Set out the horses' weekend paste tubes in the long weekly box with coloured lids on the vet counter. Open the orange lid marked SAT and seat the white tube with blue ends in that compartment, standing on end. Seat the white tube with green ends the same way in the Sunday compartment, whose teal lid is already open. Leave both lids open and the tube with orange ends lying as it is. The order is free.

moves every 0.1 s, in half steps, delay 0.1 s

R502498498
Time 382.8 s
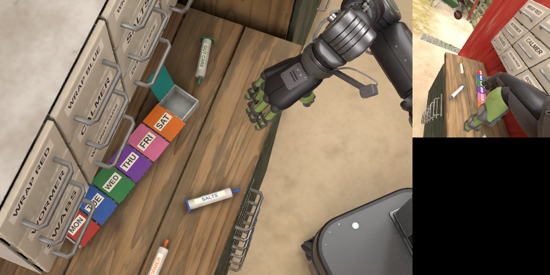C569 R528790378500600500408500460083t516498613i525600610m507602614r489602610l471598591e577800437

hold
Rr499492502l500498501
Rr498467499l501481506
Ri501500500r499447479l502457498
Rr500457457l503451476
Rr501480457l503469463
Rl501491472
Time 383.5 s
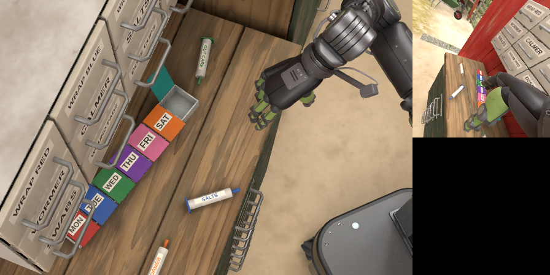C569 R528790378500600500408500460083t516498613i526600610m507602614r487548590l473554588e577800437

Rl500500489
Rr500500497l500500495
R499502494498496500500t500506500i500495502m500494500
R498502488496488503500t500512500i500490503m500488500
R495506476491476504500t500511500i500490503m500488500
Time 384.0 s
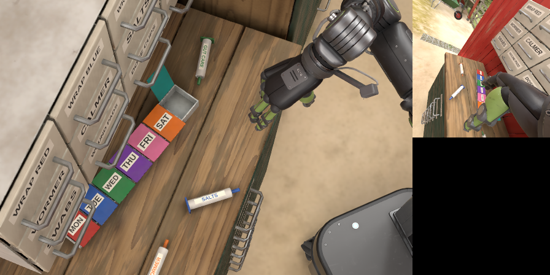C569 R528790378500600499409500459083t516499613i526599610m507601614r488546564l474544559e577800437

R493508465485464507500t500511500i500490502m500488500
R490510457477456508500t500511500i500489502m500488500
R489512455473452509500t500510500i500490501m500490500
R489512455468454512500t500508500i500493501m500495500
R489510453462458513500t500502500i500498500m500497500
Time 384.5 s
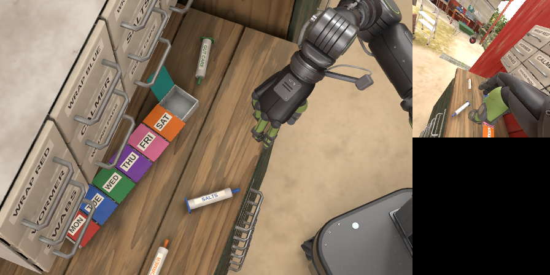C569 R526792369497599484426487434048t516517614i526582614m506581614r488546564l474544558e579805438

R485510456458464514500i500501500m500499500
R482510459454470515500t500507498i499497500m500495499r500500499
R477510466450478516500t500502500i499500500m500499500r500501500
R472512471446488516500t500505499i500497500m500498500
R465514478446500516500t500499500i500501500m500502500
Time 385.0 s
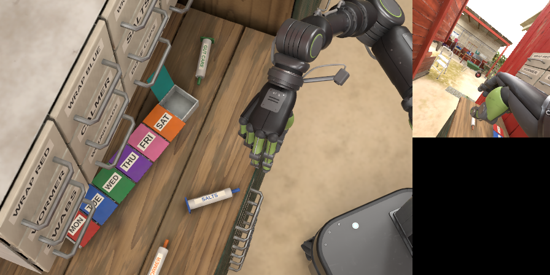C569 R521795358494585448452452427038t516523613i525578614m506576614r488546563l474544558e583814440

R457518486448512516500t500499500
R449524498452526515500i500501500r500499500
R444530505458536512500
R441538511465542509500
R441544520473548505500
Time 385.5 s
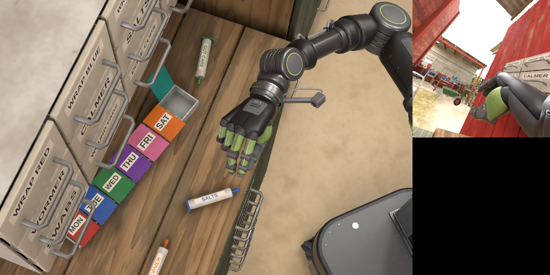C569 R509799355474554420454420461039t516523613i525578614m506578614r488546564l474544558e590825441

R440550528482554501500
R443554533489558498500
R450556534495558497500e501428518
R453560533501556496500
R455564539508556490500
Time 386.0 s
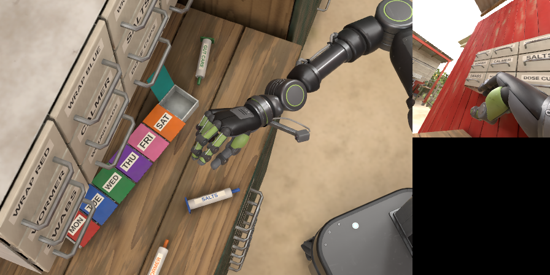C569 R492814364435542436445416500039t516523613i525578614m506578614r488546564l474544558e593818443

R459566542512556488500
R467568543517556484500
R473568542521552484500
R478566543523550481500
R482564544525548481500
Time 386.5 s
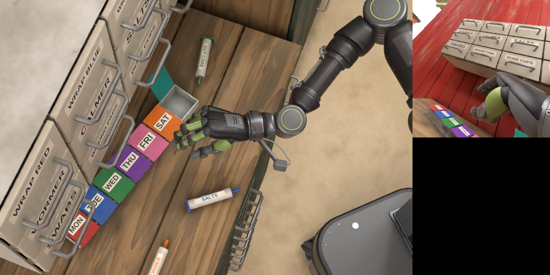C569 R484830375421555474440421516039t516523613i525578614m506578614r488546564l474544558e586814441

R488562543526546479500
R492560542528544478500
R496546533523536481500
R498534523518526486500
R498516513509514492500
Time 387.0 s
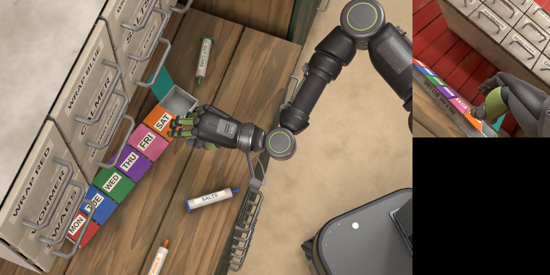C569 R481846388430569517435428523039t516523613i525578614m506578614r488546564l474544558e574811436

hold
hold
hold
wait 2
R502498498
hold
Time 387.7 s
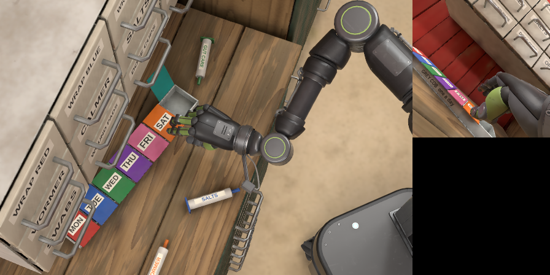C569 R481849390434571524434429525039t516523613i525578614m506578614r488546564l474544558e572811434

R502496498
hold
R502498498
hold
R502498498502500500500
R500504500
R497528507
R491552516
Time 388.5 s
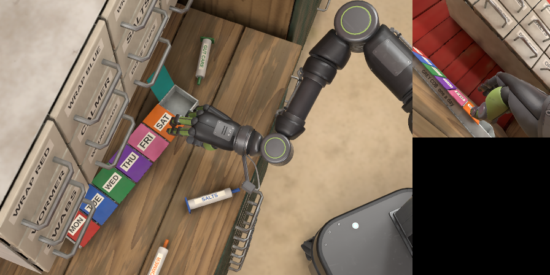C569 R480849390434571525434429524039t516523613i525578614m506578614r488546564l474544558e572811434

R480554522
R470540524
R472522522
R479508516
R488498510
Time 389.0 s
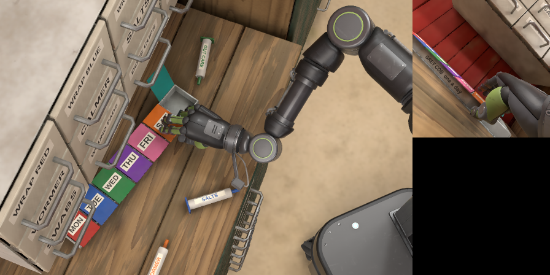C569 R475860395434571525433429524039t516523613i525578614m506578614r488546564l474544558e569811432

R494492503
R498482500
R500474500
R500466500
R496462503500502502500
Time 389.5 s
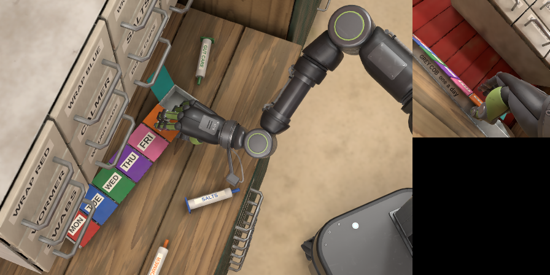C569 R473857397434571525433430524040t516522613i525578614m506578614r488546564l474544558e570811433

R491458506501500506500
R486456513504500509500
R483454516505500515500
R479454516508500519500
R477458519508500521500
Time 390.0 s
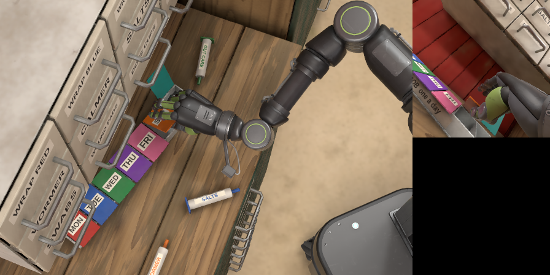C569 R469846400429565527439424523040t516522613i525578614m506578614r488546564l474544558e572811434

R474460521508500521500
R472470524506500519500
R470476524506500519500
R472486522505500517500
R477492517507500513500
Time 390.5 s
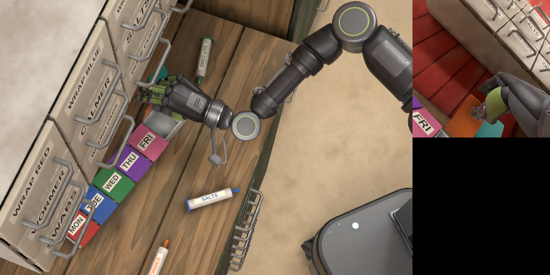C569 R462837406419550530453413518040t516522613i525578614m506578614r488546564l474544558e570810433

R484496511504500509500
R491498508503500506500
R496498503
hold
hold
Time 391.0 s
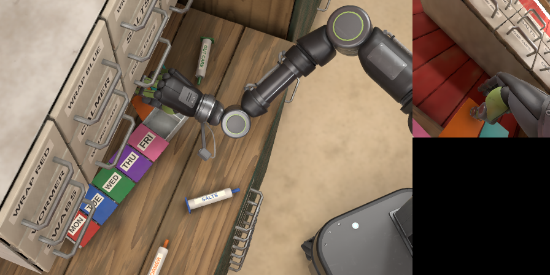C569 R458837409416544531458410515040t516522613i525578614m506578614r488546564l474544558e568810431

R504498499t500499500
R513496495
R527494493
R548492493500500492500
R564492502501502482500
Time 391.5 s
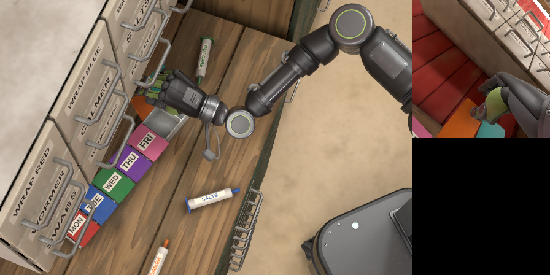C569 R463836408417546532457411515041t516521613i525578614m506578614r488546564l474544558e572811434

R569492519499502465500
R566496534501502453500
R557500544502500447500
R550508549502500445500e559508519
R545518553501502443500e543502512
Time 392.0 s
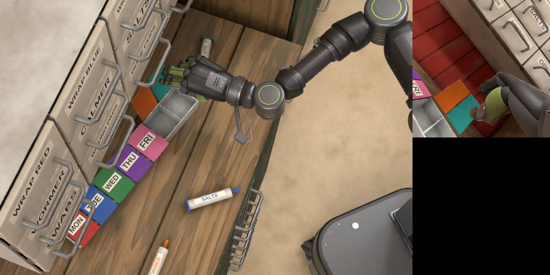C569 R479837417441574533426435516041t516521613i525578614m506578614r488546564l474544558e591815443

R539528554501502441500
R531534557501502441500
R525544558501500441500
R519550557501500443500
R514550554500502447500
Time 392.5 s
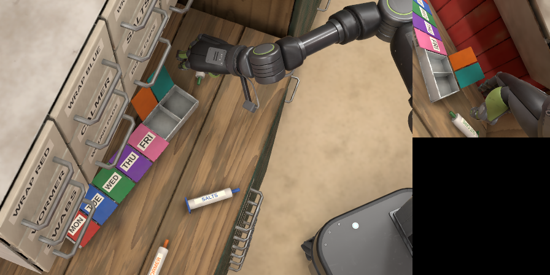C569 R488847432486593533404479517041t516521613i525578614m506578614r488546564l474544558e592814443

R510540541501502461500
R505530527501500473500
R505514513
R503504504501500496500
hold
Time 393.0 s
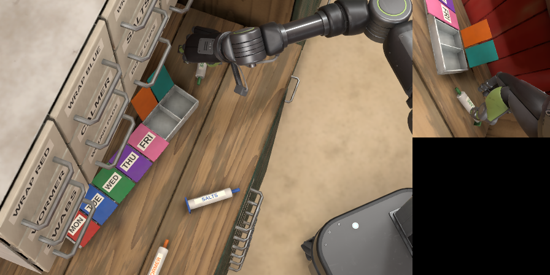C569 R490854439506594533401500517041t516521613i525578614m506578614r488546564l474544558e588813442

hold
hold
R502512502
R505526503
R505540505
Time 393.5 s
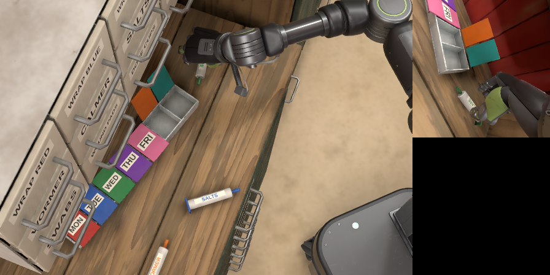C569 R490857439506594534401500517041t516521613i525578614m506578614r488546564l474544558e588813442

R503544504t500502500i500497500m500498500
R503534504i500499500m500499500
R502522502t501507499i500497500m500497500r500500499l500500499
R502510500t500501500i500501500m500501500r500501500l501500500
Rt500504500i500498500m500498500r500500499
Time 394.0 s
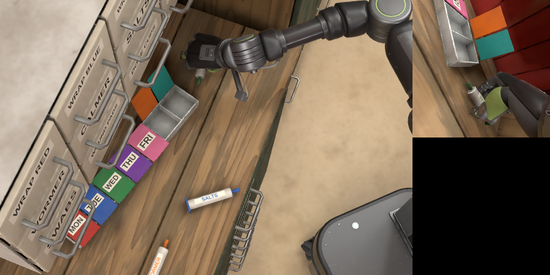C569 R491865440506594534401500517035t517525613i525576614m506576614r488546563l474544557e589813442

Rt500509498i500496500m500495499r500500498l500500498
Rl500500498
Rt501510498i500494500m500494499r500500498l500500498
Rt501508498i500493499m500495499r500500498l500500498
Rt501507498i500494499m500495499r500500498
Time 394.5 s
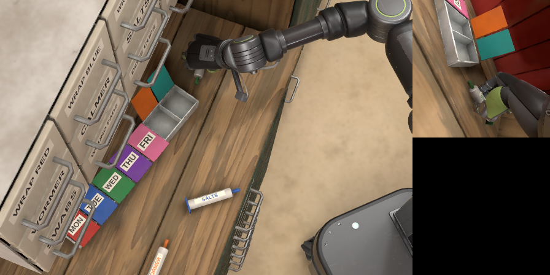C569 R491865440506594534401500517019t517536611i525571614m506570613r488546561l474544555e589813442

Rt500502500i500497500m500498500r500500498l500500498
Rr500500498
Rr500500498l500500498
Rt500504499i500497500m500498500r500500498
Ri500496500m500497500r500500498
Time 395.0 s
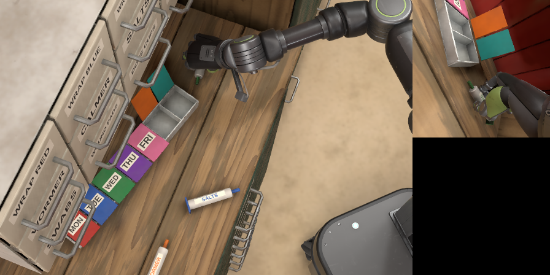C569 R491865440506594534401500517018t517535611i525570614m506569613r488546558l474544553e589813442

Rt500505499l500501499
R500494500t501505499r500501499
R500486500t501507499m500497500r500501499
R499472496496504503500t501508498i500497500l500501499
R498458492492508510500m500496500r500501499
